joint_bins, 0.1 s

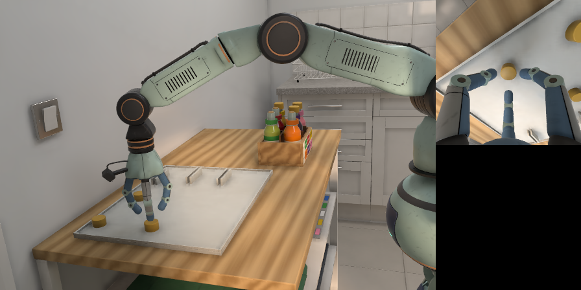R joints -18 57 54 -2 63 80, 628 206 60, 0 -1 -100, 49 -87 1, 46, tips 0 -31 147, 27 16 146, -27 16 146. Torso joints 304. Base. Camera 127 1021 478, 34 -90 -28, -94 -34 -8

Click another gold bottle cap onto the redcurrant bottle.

128 129 128 128 127 128 83 128 128 128 128 128 128 128 128 128 128 128 128 128
